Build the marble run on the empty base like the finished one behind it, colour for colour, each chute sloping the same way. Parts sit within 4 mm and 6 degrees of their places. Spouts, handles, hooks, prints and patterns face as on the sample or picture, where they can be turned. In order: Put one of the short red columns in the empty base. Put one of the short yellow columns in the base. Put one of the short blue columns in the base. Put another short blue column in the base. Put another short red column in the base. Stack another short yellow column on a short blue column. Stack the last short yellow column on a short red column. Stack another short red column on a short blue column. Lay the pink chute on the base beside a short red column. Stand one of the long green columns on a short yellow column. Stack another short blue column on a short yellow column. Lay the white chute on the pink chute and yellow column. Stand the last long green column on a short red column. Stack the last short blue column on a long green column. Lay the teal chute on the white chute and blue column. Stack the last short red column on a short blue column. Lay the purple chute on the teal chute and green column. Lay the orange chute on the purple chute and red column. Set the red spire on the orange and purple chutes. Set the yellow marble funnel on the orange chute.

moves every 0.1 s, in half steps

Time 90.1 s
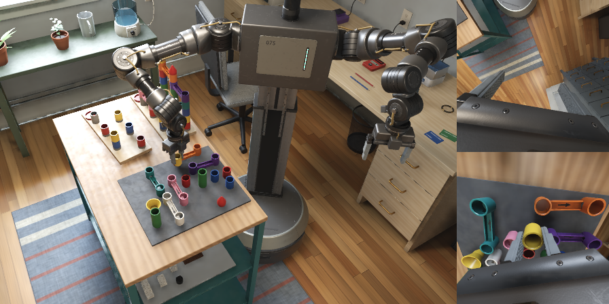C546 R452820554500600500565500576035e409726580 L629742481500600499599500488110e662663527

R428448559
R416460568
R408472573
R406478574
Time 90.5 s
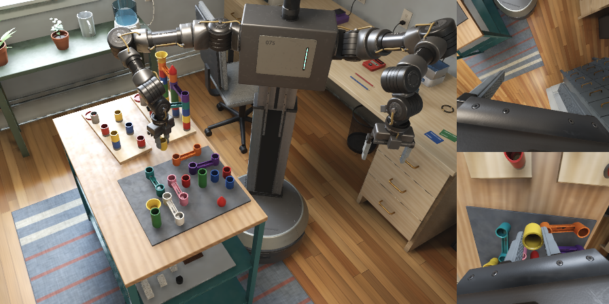C546 R436812568500600500565500576035e402719604 L628741481500600499599500488110e662663527

R407488575
R408494575
R408506573e516480640 Le520490518
R414516567e521484622
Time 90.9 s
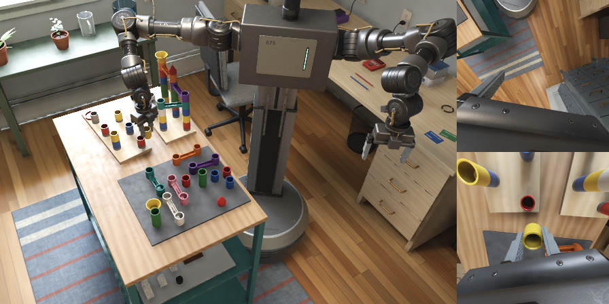C546 R417811584500600500565500576035e402714629 L629741481500600499599500488110e662663527

R433530553e520490590
R454536534e513490561
R479534514e511494535
R492526502e507496524
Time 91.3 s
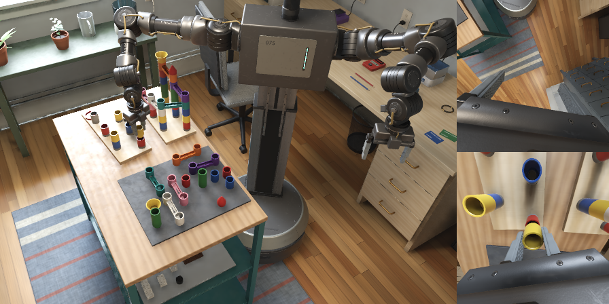C546 R410817590500600500565500576035e403714636 L628741481500600499599500488110e662663527

R499516497
hold
hold
hold
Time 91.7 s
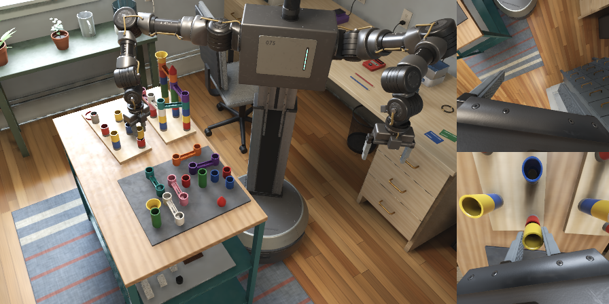C546 R410818590500600500565500576035e403714636 L628741481500600499599500488110e662663527

hold
R499506497
R500512496
R500516496
R499518497
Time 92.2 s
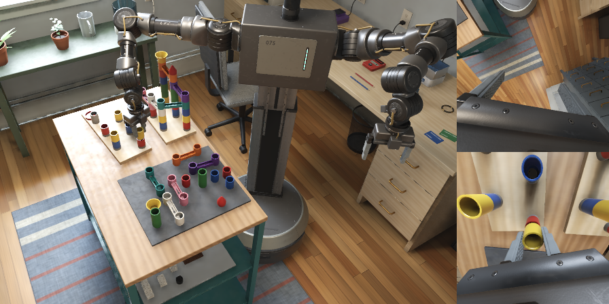C546 R410820590500600500565500576035e403714635 L628741481500600499599500488110e662663527

R499520497
R501524498
R501528498
R499528497
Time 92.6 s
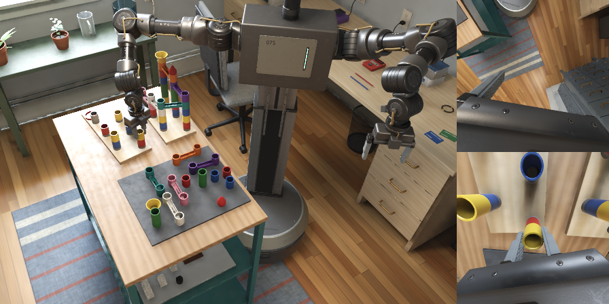C546 R410822590500600500565500576035e403714633 L629741481500600499599500488110e662663527

R499526497
L497502494
R499518497
R499510497
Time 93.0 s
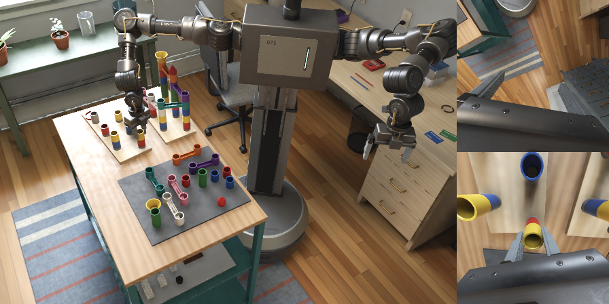C546 R410822590499600500565501576035e403715633 L629742481500600499599500488110e663664527

R499508497
hold
hold
L498502495
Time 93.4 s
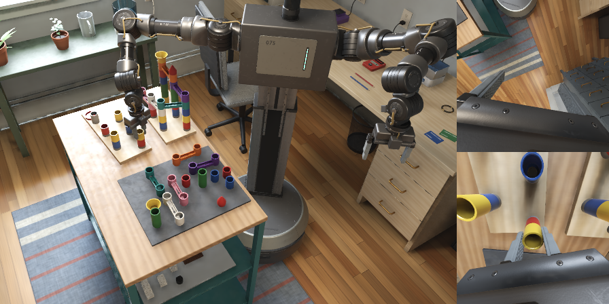C546 R410822590500600500565500576035e403715633 L629741481500600499599500488110e663664527

hold
R499508497501500498513
hold
hold
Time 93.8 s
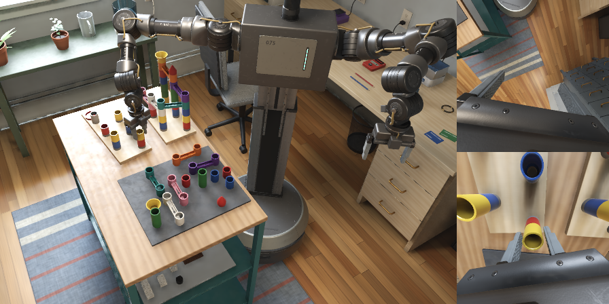C546 R410823590500600500565500576048e403715632 L629741481500600499599500488110e662663527

hold
hold
R500502500
hold
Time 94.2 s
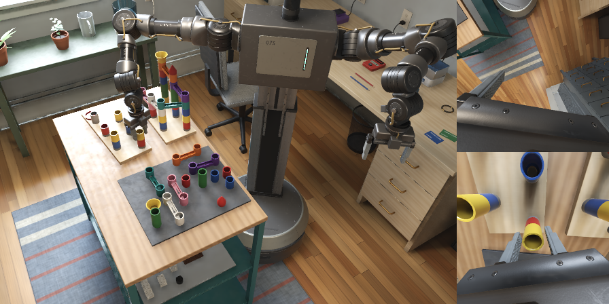C546 R410823590500600500565500576048e403715632 L629741481500600499599500488110e662663527

hold
L498504495
R499500497
R499490497
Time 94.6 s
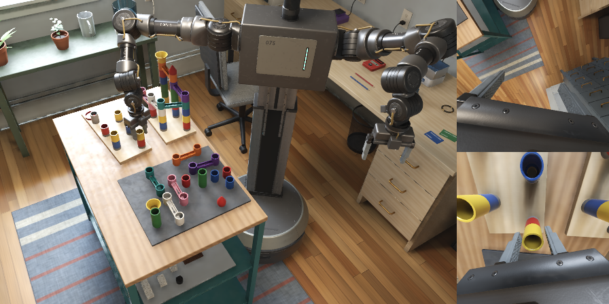C546 R410822590500600500565500576048e403715633 L628742481500600499599500488110e662664527

R500474496
R503454495
R509438487500498500500
R528438469500492500500
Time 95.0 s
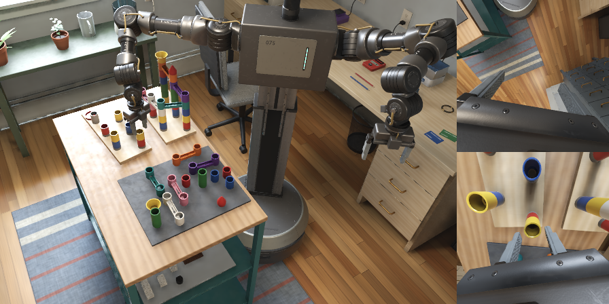C546 R411812589500600500564500577048e403713637 L628741481500600499599500488110e662664527

R546448448500488500500
R565466430502482501500
R573482419502480501500
R579496413500478500500
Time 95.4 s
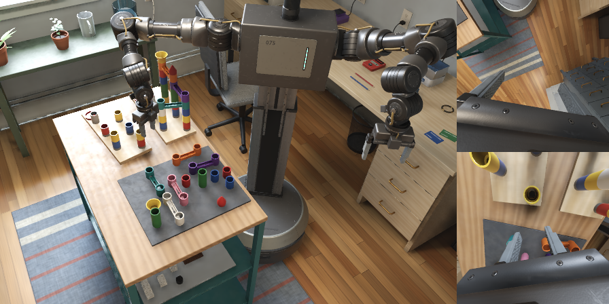C546 R424805576500600500554500584048e402714625 L628742481500600499599500488110e662664527

R580506414501480498500
R582514415501480498500
R579518415500478500500e509512394
R578524415500478500500e516508393
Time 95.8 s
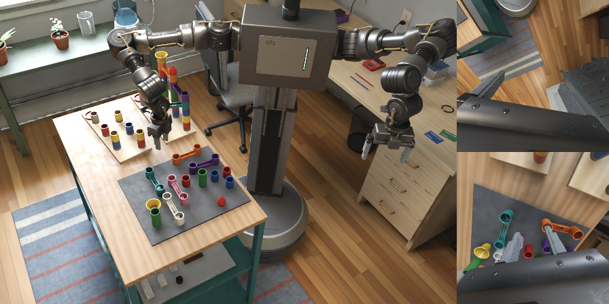C546 R440807559500600500541500591048e402718601 L628742481500600499599499488110e662664527

R578530415500480500500
R577538419501480498500
R574544422500480500500
R569552426500482500500
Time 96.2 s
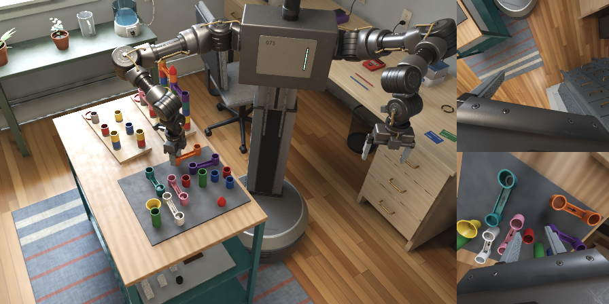C546 R455815543500600501529500596048e410723576 L628742481500600499599500488110e662663527

R561558433500484500500
R543558453500488500500
R525554470
R508542489498498499500
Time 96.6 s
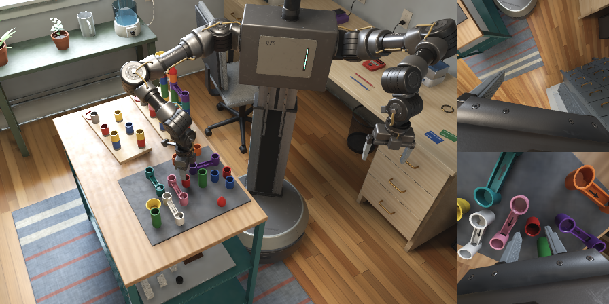C546 R463825535500600501522499598048e418730563 L629742481500600499599500488110e662664527

R500530496
R497516496
hold
hold
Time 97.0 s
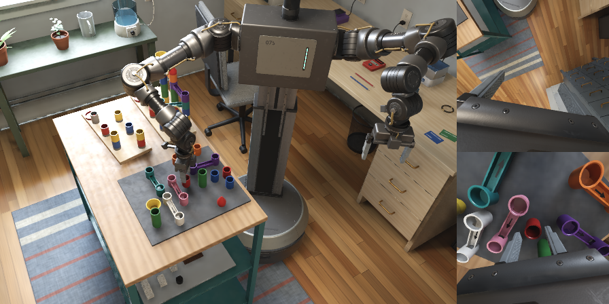C546 R463827535500600500522500598048e419733563 L628741481500600499599500488110e662664527

hold
hold
R498522499
R497538501
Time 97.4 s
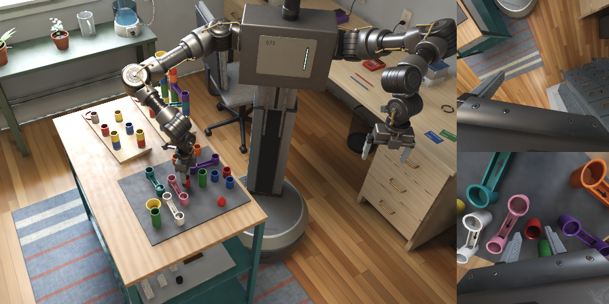C546 R463830535500600500522500598048e419733563 L629742481500600499599500488110e662664527

R497548501e500516509
R499542497e498510508
R498528495
hold
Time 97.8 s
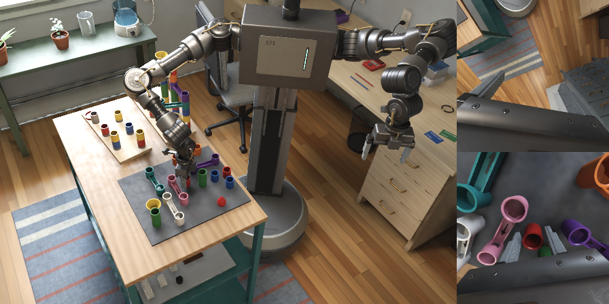C546 R463836535500600500522500598048e420736562 L629742481500600499599500488110e662664527

hold
R498504499
hold
hold
R499504497500500500460
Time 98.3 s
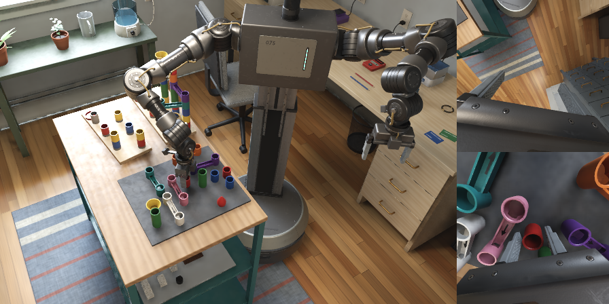C546 R463836535500600500522500598048e420736563 L628742481500600499599500488110e662664527

R499504497500500500460
R499504497502500501460
R499504497502500501460
hold
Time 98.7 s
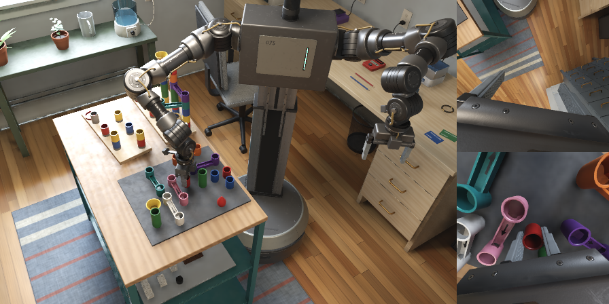C546 R463836535500600500522500598035e421737562 L629742481500600499599500488110e662664527

hold
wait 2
R499490497
R498474499
R491446504
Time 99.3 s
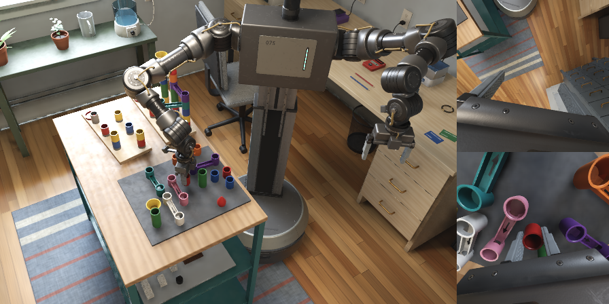C546 R463832536500600500522500598035e420735563 L628742481500600499599500488110e662664527

R483424516
R467414532
R452418551
R438432564
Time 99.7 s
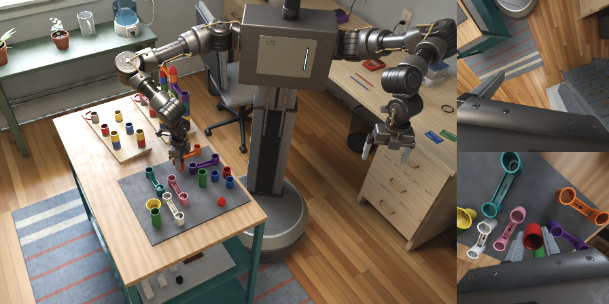C546 R456815543500600500522500598035e413726571 L629742481500600499599500488110e662664527

R431446574
R426460578
R423466581
R423476581
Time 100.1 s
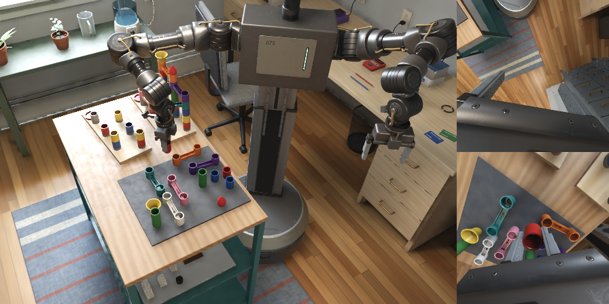C546 R441806559500600500522500598035e404719593 L628742481500600499599500488110e662664527

R422482583
R422490583
R421494585
R418500585e514482660
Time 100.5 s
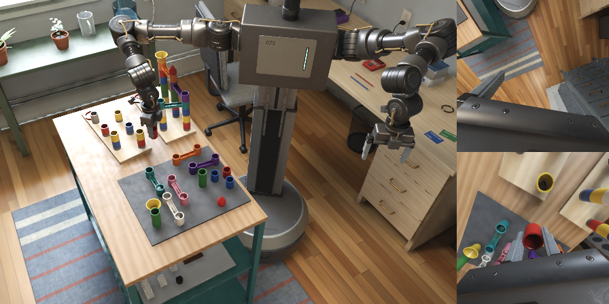C546 R426804576500600500522500598035e401715620 L628742481500600499599500488110e662664527

R421504585
R421508585
R421512585
R419518584
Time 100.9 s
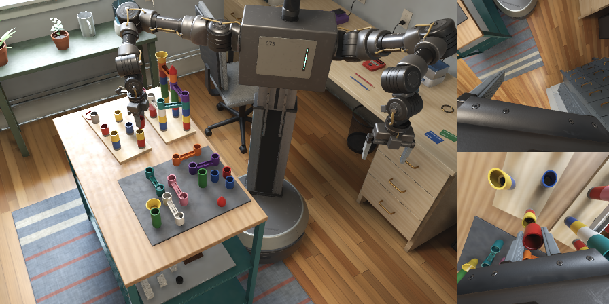C546 R410805594500600501522499598035e405712642 L628741481500600499599500488110e662664528

R422524583
R424532577499500502500
R430542571
R449546552
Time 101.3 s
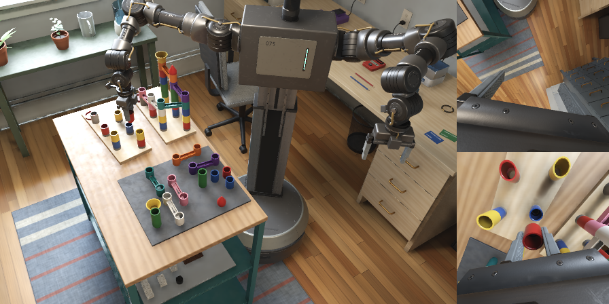C546 R396812609500600500522500598035e409709653 L628741481500600499599500488110e662664528

R468546530e513506530
R486538513e511508526
R495528502
R499516497
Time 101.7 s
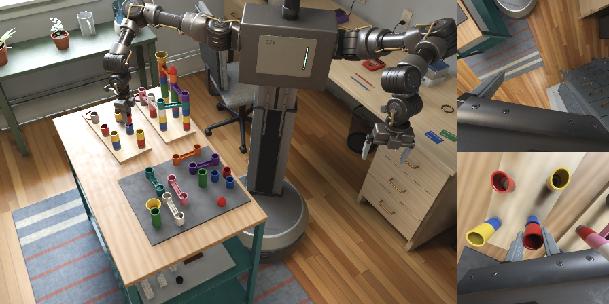C546 R393818612500600500522500598035e409711654 L628742481500600499599500488110e662663527

hold
hold
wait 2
R501506498
R502510496
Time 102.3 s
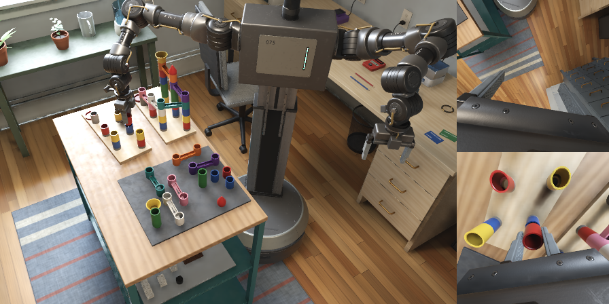C546 R393819612500600500522500598035e409711653 L628742481500600499599500488110e662663527

R500516496
R499518497
R498520499
R501524498
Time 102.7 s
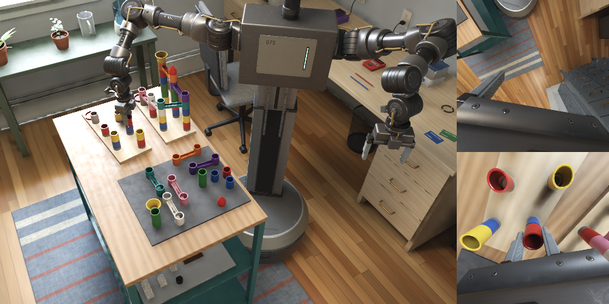C546 R393821612500600500522500598035e408712652 L629742481500600499599500488110e662663527

R501528498
R499528497
R498526499
hold
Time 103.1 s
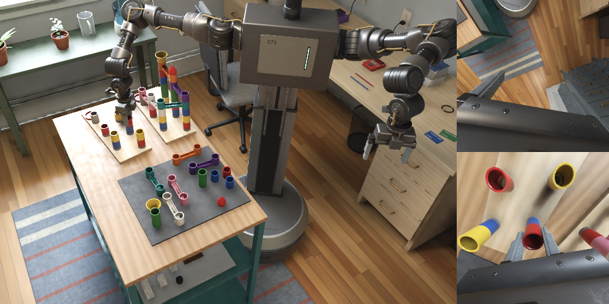C546 R393822612499600500522500598035e408712650 L630742481500600499599500488110e663663527

R499518497501498498500 L492500494
R499510497
R499508497
hold
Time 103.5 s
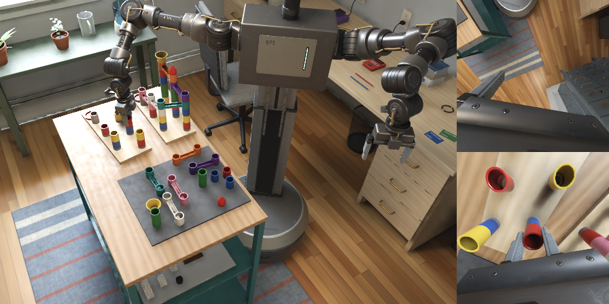C546 R393822612500600500521500598035e408712651 L629742481500600499599500488110e663663527

R500506500
L498502495
hold
R499506497501500498513
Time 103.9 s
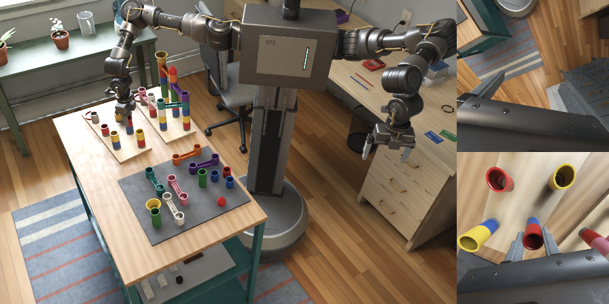C546 R393822612499600500521500598035e408712651 L629742481500600499599500488110e663663527

hold
R501506498
L498502495
R499504497
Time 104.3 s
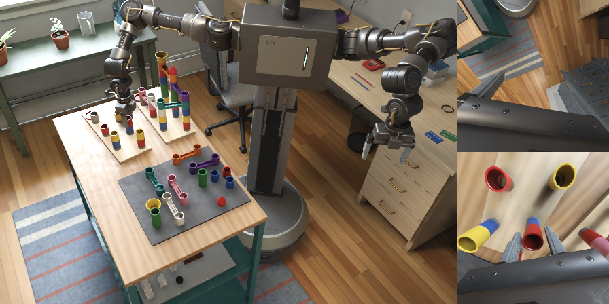C546 R393823612500600500521500598048e408712651 L628741481500600499599500488110e663663527

hold
hold
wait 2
R499488497
R499472497
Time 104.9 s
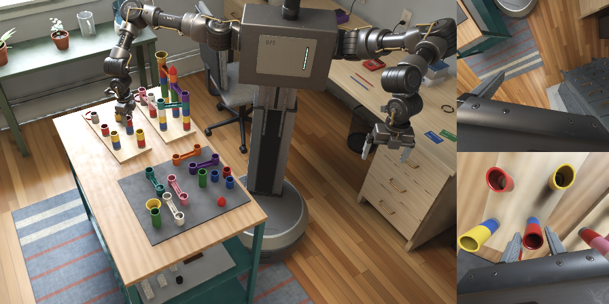C546 R393821612500600500521500598048e408712651 L628741481500600499599500488110e662663527

R503450495500502500500e524486552
R508436489
R521440468500508500500
R537456443500516500500
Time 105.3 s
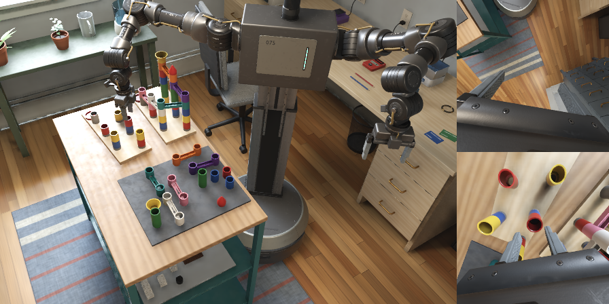C546 R396809609500600500525500597048e410709655 L629741481500600499599500488110e662663527

R554474416501522498500
R565486401501524498500
R570494395501526498500
R572500396500528500500
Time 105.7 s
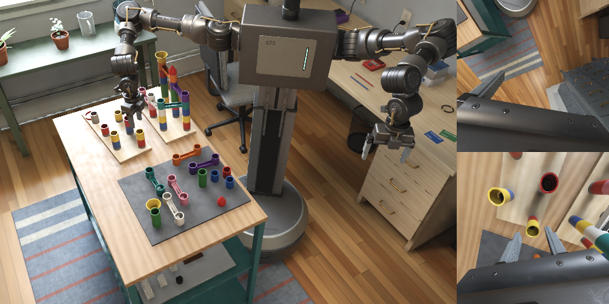C546 R408806590500600500541500591048e405711642 L628741481500600499599499488110e662663527

R571504397500528500500
R571510397500528500500
R570512395501528498500
R569514396501526498500
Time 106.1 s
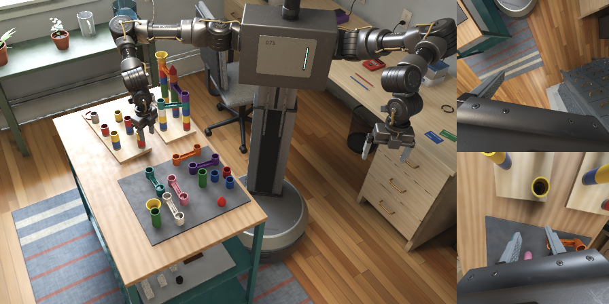C546 R423807570500600500557500582048e401715620 L629741481500600499599499488110e662663527

R569518396500526500500
R569520396500526500500e507512397
R568524398500528500500
R568526398500528500500
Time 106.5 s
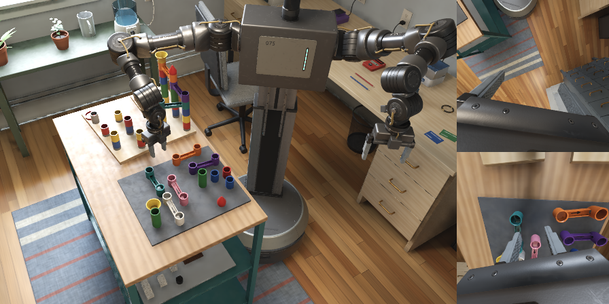C546 R437811550500600500572500570048e404719594 L629741481500600499599499488110e662664527

R569532401500526500500
R568536398498526499500
R564542405498524499500
R559548411500522500500
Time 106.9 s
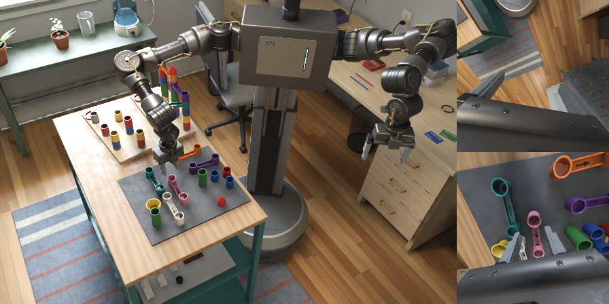C546 R450818531500600500583500556048e412725571 L629741481500600499599500488110e662664527

R546552432500518500500
R529552454500512500500
R511544479
R502532492
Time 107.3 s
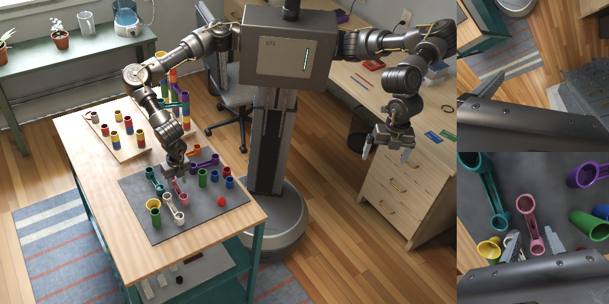C546 R456826523500600501586500550048e420731560 L629742481500600499599500488110e662664527

hold
R499508497
hold
hold
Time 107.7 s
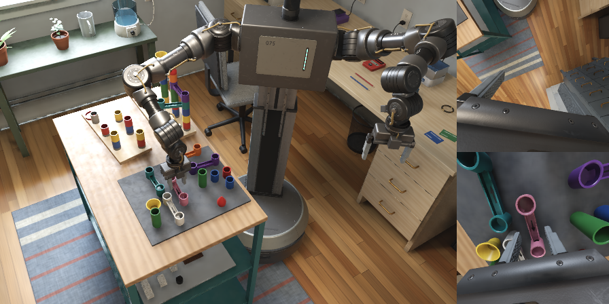C546 R456827523500600500586500550048e420732560 L629741481500600499599500488110e662664527

hold
R497504496500500500490
hold
hold
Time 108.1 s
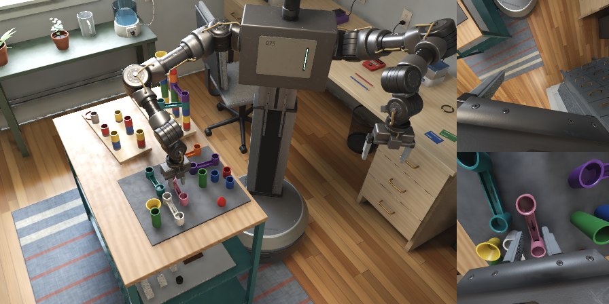C546 R456827523500600500586500551038e420732561 L629741481500600499599500488110e662664527

R499504497
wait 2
R499518497
R498532499
R498544499
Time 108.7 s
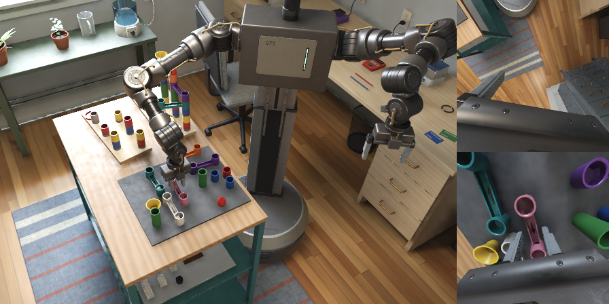C546 R455831523500600500586500550038e421734560 L629741481500600499599500488110e662664527

R497546496
R500542496
R498530495
R499518497
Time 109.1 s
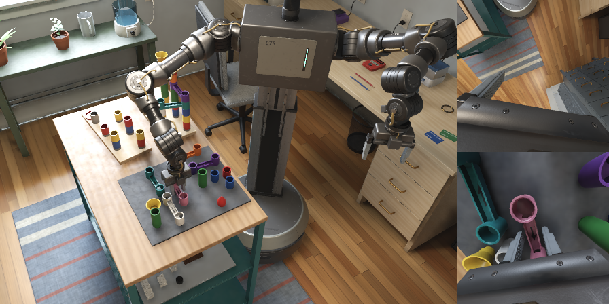C546 R455838523500600500586500550038e422738560 L629741481500600499599500488110e662664527

hold
hold
hold
R497504496500500500462
hold
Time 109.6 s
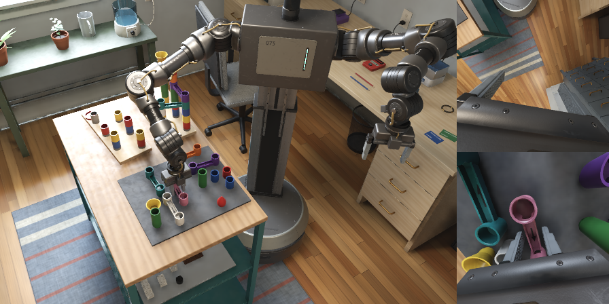C546 R455838523500600500586500551034e423738560 L629741481500600499599500488110e662664527

hold
hold
hold
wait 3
R500490496
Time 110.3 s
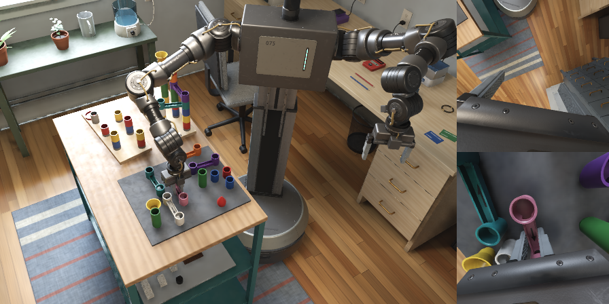C546 R455838523500600500586500551021e422738560 L629741481500600499599500488110e662664527

R499472497e481470515
R495448497500498500500e473454520
R487432502500492500500
R463426510500476500500
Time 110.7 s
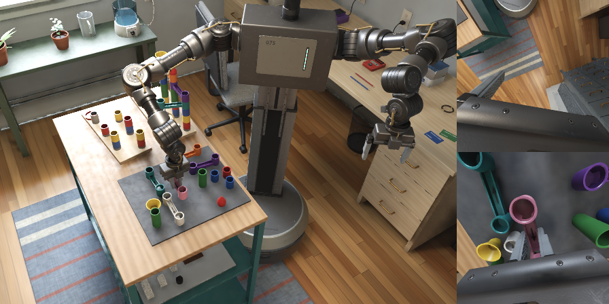C546 R454826524500600499584500554021e420732561 L629741481500600499599500488110e662663527

R435430520502460501500
R409440526502446501500
R397450527503438499500
R390460527500432500500
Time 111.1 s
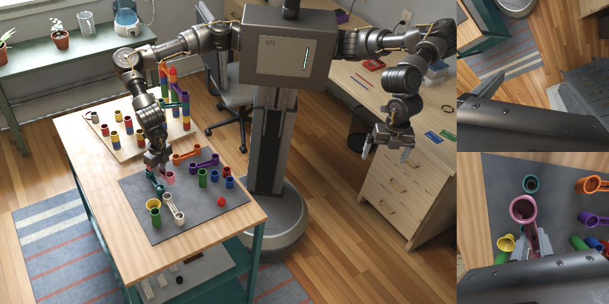C546 R436814529501600500558500581021e411723573 L628741481500600499599500488110e662663527

R388466526500430500500
R386474527502430501500
R382478525502428501500
R382488530499428502500e473474576
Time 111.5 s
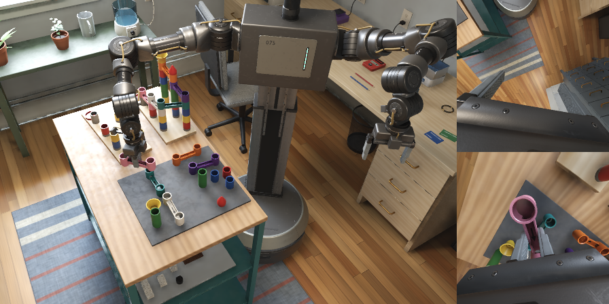C546 R414808535501600500514500599021e406718585 L629741481500600499599500488110e662663527

R382494530499426502500
R382504534500426500500
R383512537502424501500
R386522543501424503500
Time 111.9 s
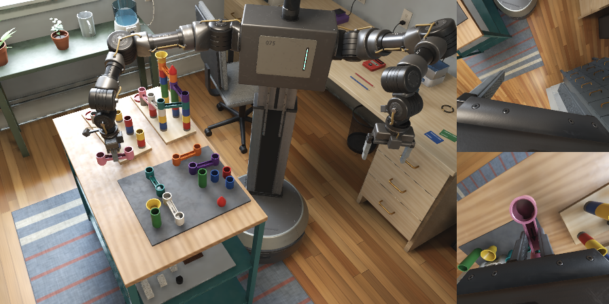C546 R391808543501600500464500593021e404716592 L628741481500600499599500488110e662664527

R390530548499422502500
R396538555500422500500
R402542563500420500500
R412544571499422502500
